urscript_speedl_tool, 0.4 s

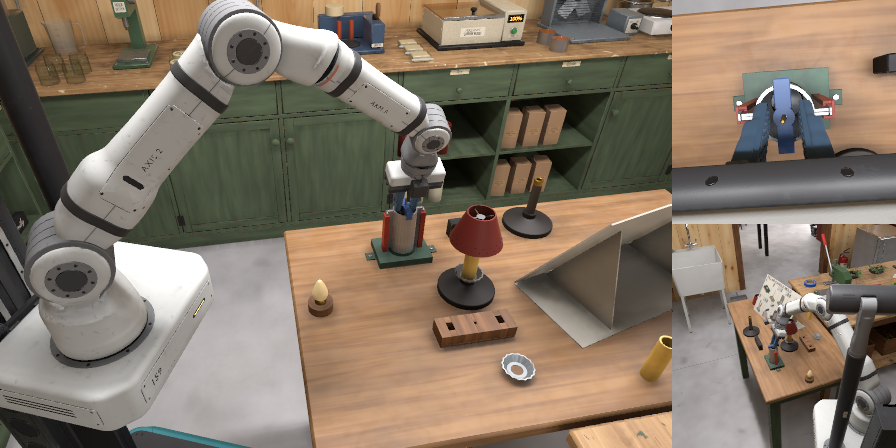R 146 593 860, -7 94 32, 98 1 18, 25. Base. Camera 735, -1 60 80, 100 1 0

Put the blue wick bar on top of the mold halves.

speedl(in_tool([0.015, 0.000, -0.043, 0.00, 0.00, 0.00]), a=5)
rq_move(191)
set_base([0.000, 0.000, 0.000])
